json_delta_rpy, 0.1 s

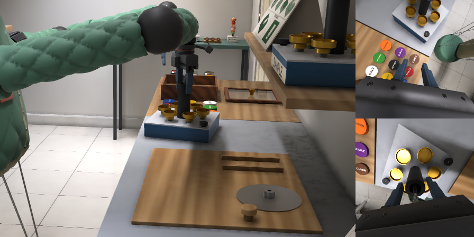R 640 328 156, 1 0 -100, 50 -87 0, 60. L 571 599 198, 12 -47 -88, -97 -25 1, 37. Base. Camera 712 -1442 547, -5 96 -27, 100 6 3

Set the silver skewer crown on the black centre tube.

{"right": {"position": {"x": 0.3, "y": -0.9, "z": 13.0}}}
